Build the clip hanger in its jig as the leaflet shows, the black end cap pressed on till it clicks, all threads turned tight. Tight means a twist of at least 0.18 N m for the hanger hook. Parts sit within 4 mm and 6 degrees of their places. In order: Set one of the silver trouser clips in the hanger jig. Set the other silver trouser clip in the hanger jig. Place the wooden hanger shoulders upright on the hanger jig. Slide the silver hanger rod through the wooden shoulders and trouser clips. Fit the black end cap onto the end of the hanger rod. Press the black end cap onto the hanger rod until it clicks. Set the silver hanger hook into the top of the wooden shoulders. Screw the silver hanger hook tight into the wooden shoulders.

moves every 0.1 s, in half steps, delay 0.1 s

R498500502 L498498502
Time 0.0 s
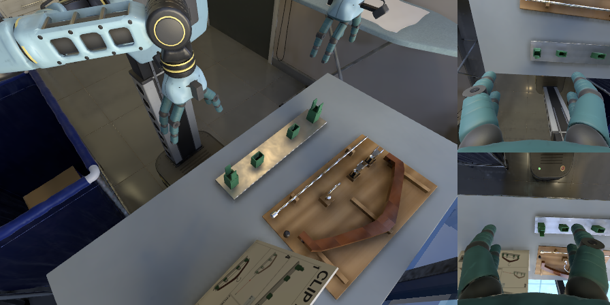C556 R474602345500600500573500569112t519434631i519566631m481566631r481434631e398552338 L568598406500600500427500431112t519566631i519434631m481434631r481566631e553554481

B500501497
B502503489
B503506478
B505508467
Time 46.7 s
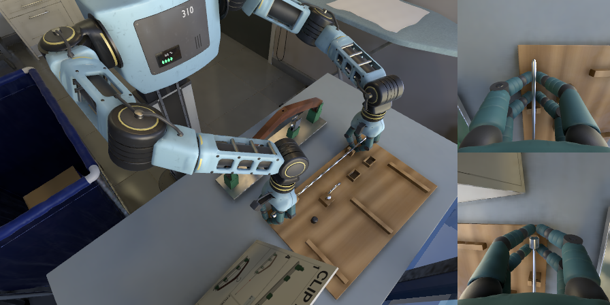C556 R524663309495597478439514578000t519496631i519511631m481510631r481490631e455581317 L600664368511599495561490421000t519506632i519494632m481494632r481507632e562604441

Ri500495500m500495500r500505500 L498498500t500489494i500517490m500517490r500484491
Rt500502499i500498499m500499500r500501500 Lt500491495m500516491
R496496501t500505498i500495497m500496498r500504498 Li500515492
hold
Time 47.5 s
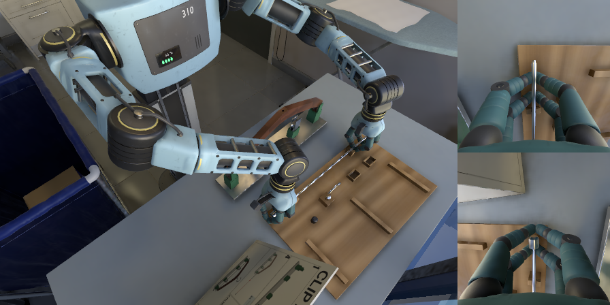C556 R524663309495597478439514578000t519497631i519509631m481505630r481495630e455581316 L600664368511599495561490421000t519503630i519497630m481495631r481506631e562604441

Rm500499499r500501499
Ri500494497m500500499r500500499
Rt500503498r500499499
R496494499m500501499 L496492499
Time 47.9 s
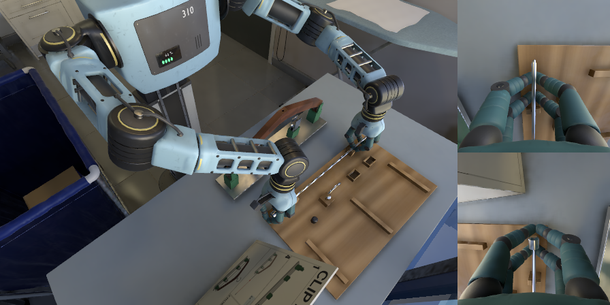C556 R524663309495597478439514578000t519497631i519509631m481506630r481495630e455581316 L600664368511599495561490421000t519503630i519497630m481495631r481506631e562604441

R496476497r500499499 L494474499
R487460490i500495498r500499500 L485460494
R459460474r500499500 L457460477
R429470459 L427470459
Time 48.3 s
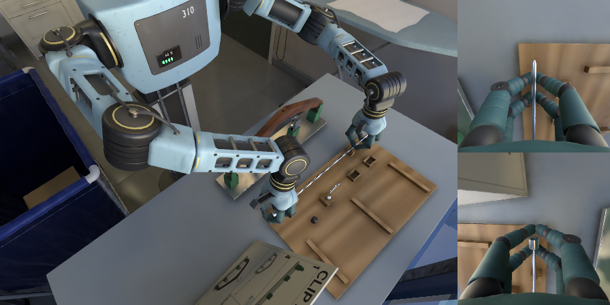C556 R522658307495597478439514578000t519497631i519509631m481507629r481493629e452578314 L598659367511599495561489421000t519504630i519497630m481495631r481506631e563603441

R409480446t500503499i500496498e423470450 L407478447e493504479
R399484442e414472455 L399482442e488514460
R398486442502502500500r500501500e411476460 L398486442e485516453
R397488444t500502498 L398488442
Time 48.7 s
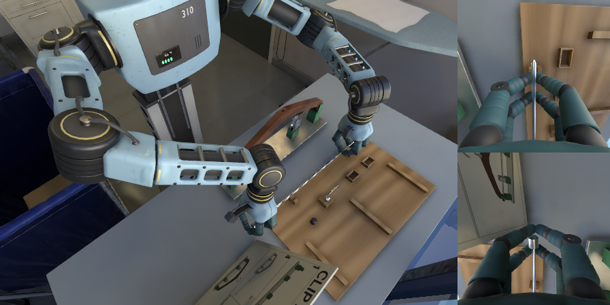C556 R508655299495597478439515578000t519497631i519509631m481507629r481492629e441573307 L583656358512599495561489421000t519504630i519496630m481495631r481506631e562604437

R399488442 L399488444500498500500
R400488440500500502500r500502499 L399486442
R400488438m500498500 L399486442
R402488439500498502500 L399488442
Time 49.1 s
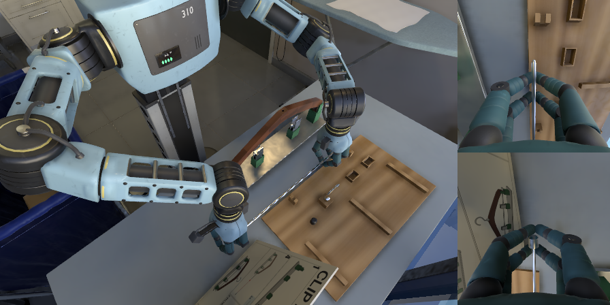C556 R488653287495598479439514578000t519496630i519509630m481507629r481493629e419570301 L563654346512599496561489422000t519504630i519496631m481495631r481506631e557606425

R402488439 L399488442
R404490439 L401488443500498500500
R404490439500498500500m500498499e420496506 L401488443
R406490439r500502499 L401488445
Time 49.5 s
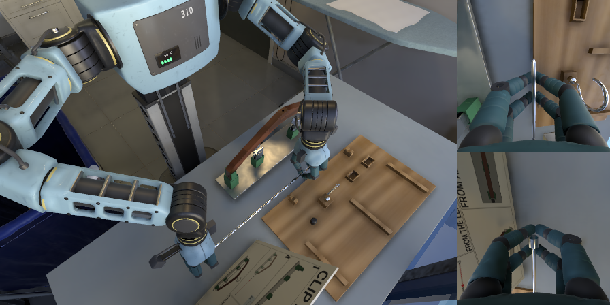C556 R471651275495598479438514577000t519496630i519509630m481507630r481493629e403569301 L546652336512599496562490422000t519504630i519496631m481495631r481506631e551607413

R406488439m500497499 L401488445500498500500
R406488439500498502500i500497498 L401488445
R404488441r500503499 L399490448498498502500
R403490443t500502499 L398490450498498502500
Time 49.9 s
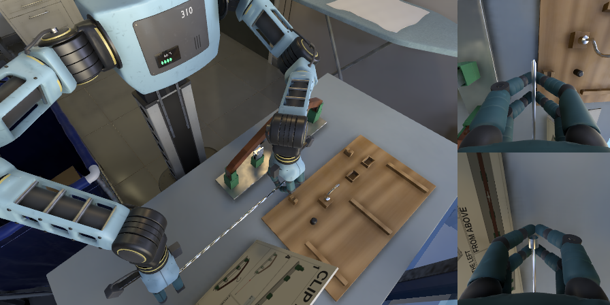C556 R456650265496598479437514577000t519496630i519509630m481506630r481493629e392570303 L530651326512599497563490423000t519504630i519496631m481495631r481506631e544606404

R401490449500498500500i500497499r500503500 L398490454
R400490454 L395492460500498500500
R397492462498498502500 L392492465
R393494472498498502500r500502499 L388494475498498500500e434476456
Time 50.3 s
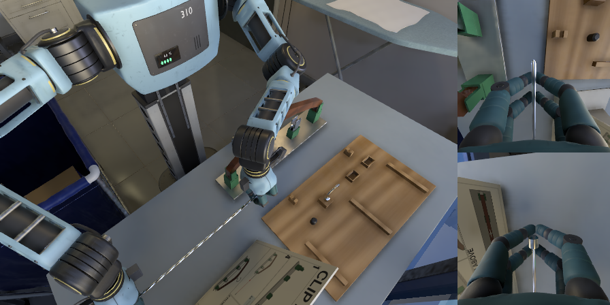C556 R438648255496598479436514576000t519496630i519509630m481506630r481494630e380572307 L512649318512599497564490424000t519504630i519496631m481495631r481506631e533604393

R391498486 L388500489e445474463
R391504502m500498499 L390504506e452482472
R393512522 L393512524
R405516540 L403516540e471508494
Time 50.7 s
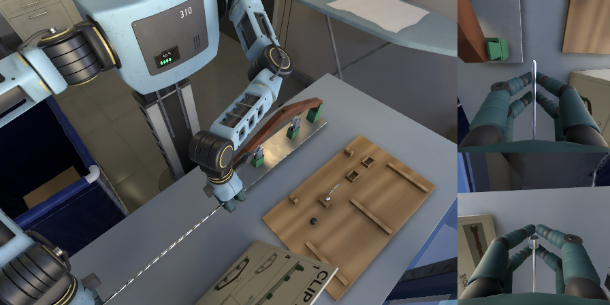C556 R419649253496598478436514575000t519496630i519509630m481506630r481494630e368575315 L492650316512599496564489424000t519504630i519496631m481495631r481506631e522600386

R436516551r500501499 L436518551e497510504
R470514550m500499499 L470514550e517510511
R495508536 L495510536
Ri500496499
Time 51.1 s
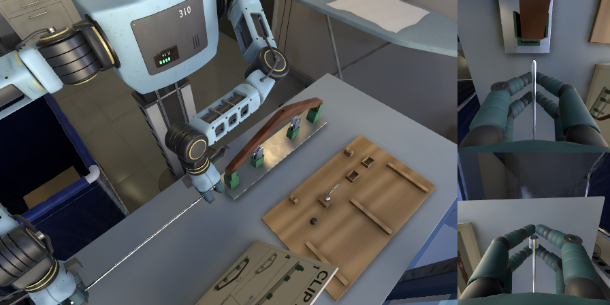C556 R408652260496597478436514575000t519496630i519509630m481506630r481494629e358579325 L481653323512599495564489424000t519504630i519496631m481495631r481506631e521602386

hold
hold
hold
hold
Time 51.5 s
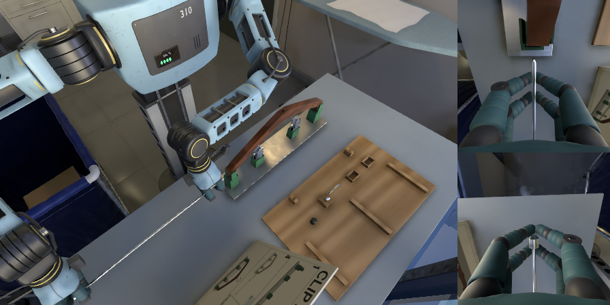C556 R408652261496598478436514575000t519496630i519509630m481507629r481494629e357580326 L481653324512599496564489424000t519504630i519496631m481495631r481506631e522603387

hold
L501498504
hold
R501498504
hold
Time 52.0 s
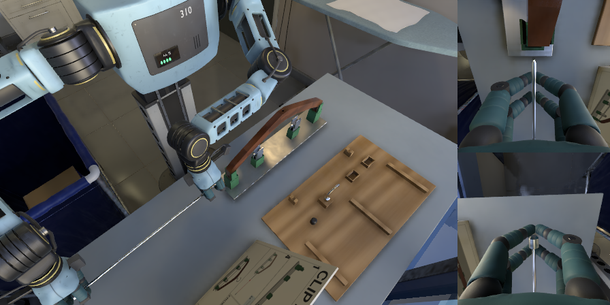C556 R408652261496598478436514575000t519496630i519509630m481507629r481494629e357580325 L481653324512599496564489424000t519504630i519496631m481495631r481506631e522603387

R503496507
hold
hold
hold
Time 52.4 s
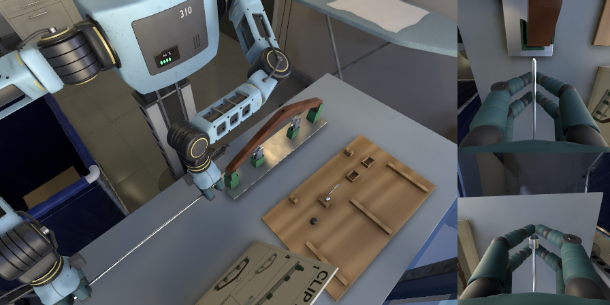C556 R409652262496598478436514575000t519496630i519509630m481507629r481494629e357580325 L481653324512599496564489424000t519504630i519496631m481495631r481506631e522603387

R502498502 L502500502
R506498503 L504504503500498500500
R514498512
R523498522
R532498531i500497499
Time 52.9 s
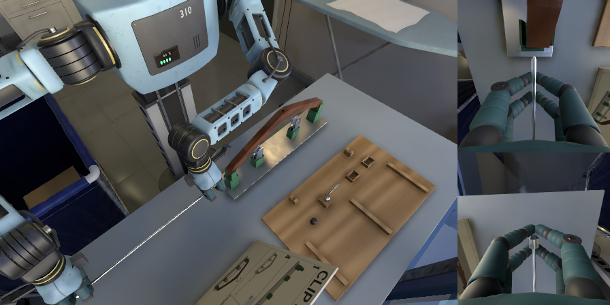C556 R410652263496598478436514575000t519496630i519509630m481507629r481494629e358579325 L481654324512599496565489425000t519504630i519496631m481495631r481506631e522603387

R539498536
R546498541
R546498541
R534498531
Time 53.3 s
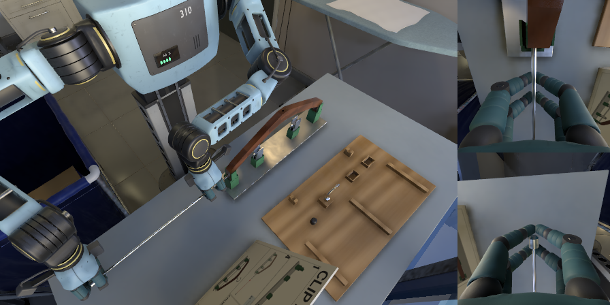C556 R418652269496597478436514575000t519496630i519509630m481507629r481494629e359579323 L481654324512599496565489425000t519504630i519496631m481495631r481506631e522603387

hold
hold
hold
hold
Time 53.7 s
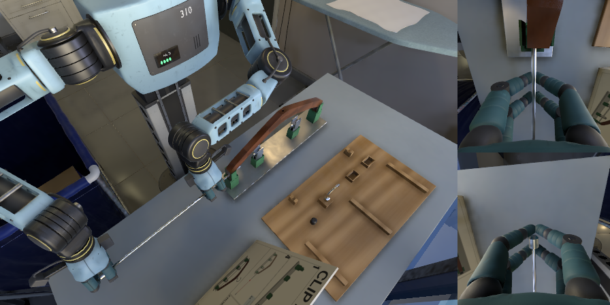C556 R420652271496598478436514575000t519496630i519509630m481507629r481494629e360578322 L481654324512599496565489425000t519504630i519496631m481495631r481506631e522603387

hold
hold
L503500505
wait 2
L501498504
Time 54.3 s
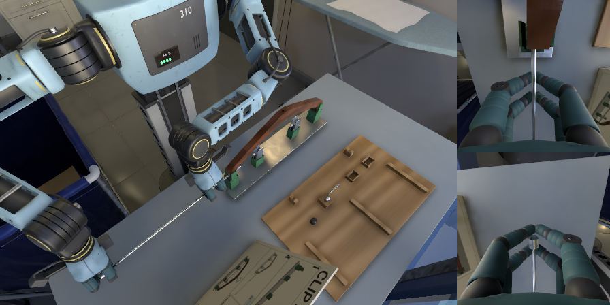C556 R420652271496598478436514575000t519496630i519509630m481507629r481494629e360578322 L482654325512599496565489425000t519504630i519496631m481495631r481506631e522603387

hold
hold
R523496522 L501500504t500493496i500513493m500514493r500487493
R546496541 L500496502t500503499i500501497m500501497r500498497
R562498558 L496468499t500518501i500483500m500484500r500514500
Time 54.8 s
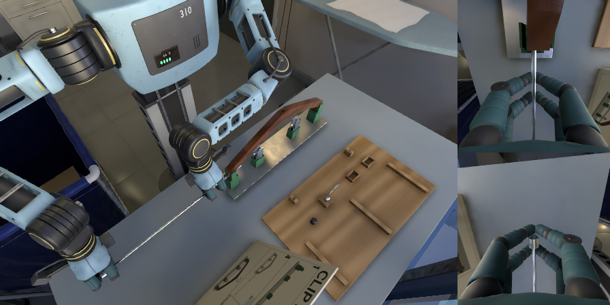C556 R422652273496598478436514575000t519496630i519509630m481507629r481494629e360578322 L482654325512599496565489425000t519504630i519496631m481495631r481506631e522603387

R567498563 L499436496t500524502i500476501m500476501r500522501e502462484
R569498563 L520412489497498504500t500520501i500477501e522446487
R569498563 L547406483493494507500i500485500e543436494
R569498563 L576414479490490511500i500494500e561438509
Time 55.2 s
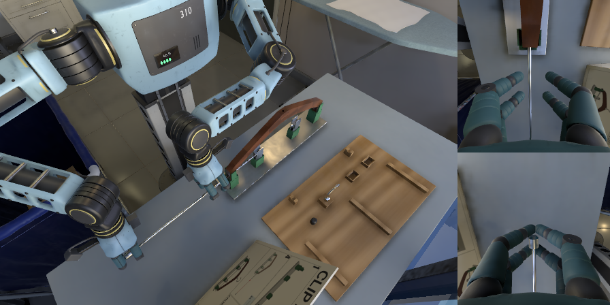C556 R436652285496597478436514575000t519496630i519509630m481507629r481494629e367577315 L485641322510599495566489426039t519528631i519473631m481473631r481526631e526595386

R569498563 L598426478488488514500e569458525
R569498563 L612442483481484519500e579482542
R570498561 L621458490476478525500
R570498561e572482462 L624478498469470532500
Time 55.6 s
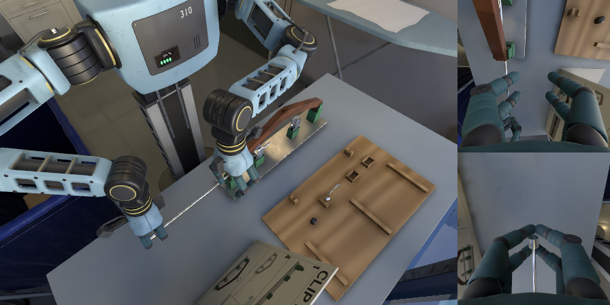C556 R448652295495597478436514575000t519496630i519509630m481507629r481494629e378575308 L503630318500599485574490434042t519529631i519471631m481471631r481528631e540591393

R569498563 L625498501466466537500
R569498563 L616520483466466535500
R569498563 L601540459469470532500
R568498561 L575556432476478523500
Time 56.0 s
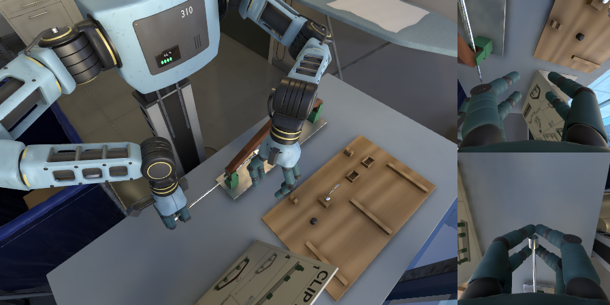C556 R461652306495597478436514575000t519496630i519509630m481507629r481494629e393572302 L523632315484592464587496451042t519529631i519471631m481471631r481528631e551598407

R566500559r500501500 L553568417483486516500
R568498559e597498490 L533580416489490508500
R568498561t500504499i500494498m500496499r500504499e594494494 L519586426491492505500
R569498563t500508496i500488494m500490495r500510495 L507584451
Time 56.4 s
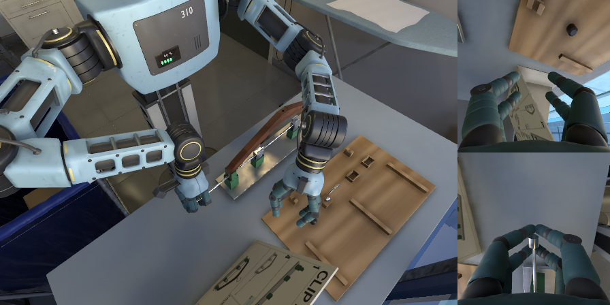C556 R471652315495597478436514575000t519496630i519509630m481507629r481494630e405572300 L531643301479588456591500458042t519529631i519471631m481471631r481528631e547601403

R567498563t500511495i500484492m500486493r500513493 L498570471
R562498558m500487494 L494546489
R553498549r500509496
R533496533i500484493
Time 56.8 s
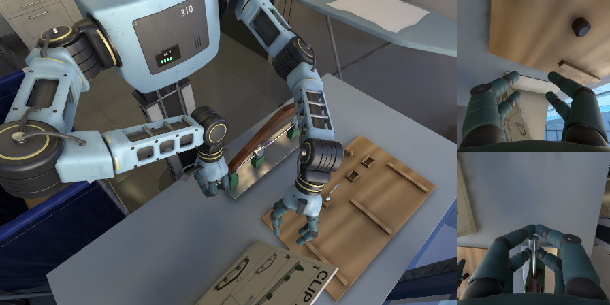C556 R483652325495597478436514575000t519497630i519508630m481503628r481498627e422572301 L532654296479587454591500459042t519529631i519471631m481471631r481528631e540603398

Rt500511495
R503498507
Ri500483492m500489495r500510495
Ri500483492
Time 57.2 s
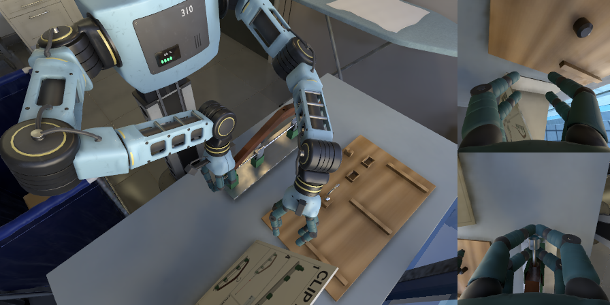C556 R486652328496598478436514575000t519498630i519508631m481503629r481498628e427573302 L531655296480587454591500459042t519529631i519471631m481471631r481528631e540603398

hold
Rt500511495
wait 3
L498498502
hold
hold
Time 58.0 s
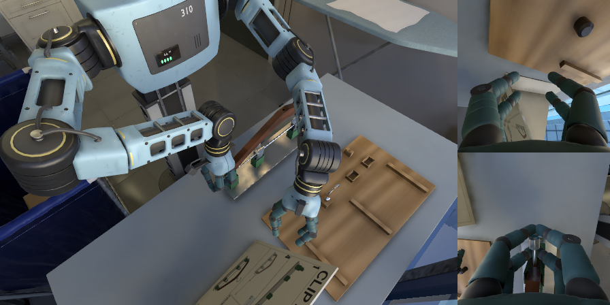C556 R486652328496598478436514575000t519498631i519508631m481503629r481499628e427573302 L531655295480587454591500459042t519529631i519471631m481471631r481528631e539603398

hold
Rt500510495m500504500r500495502
Rm500503500r500497500
Rm500503500r500496501
Rm500503500r500496500
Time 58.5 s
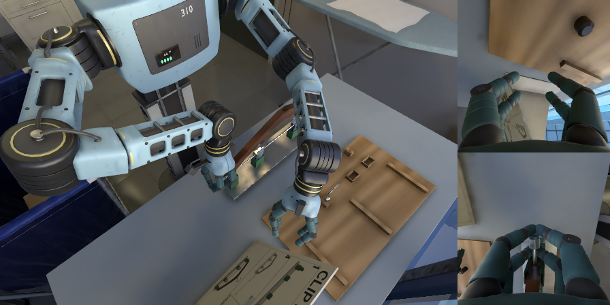C556 R486652328496598478436514575000t519498631i519508631m481507630r481495629e427573302 L531655295480587454591500459042t519529631i519471631m481471631r481528631e539603398

Rm500503500r500496501
Rr500496501
Rm500503499r500495501
Rm500503500r500495501
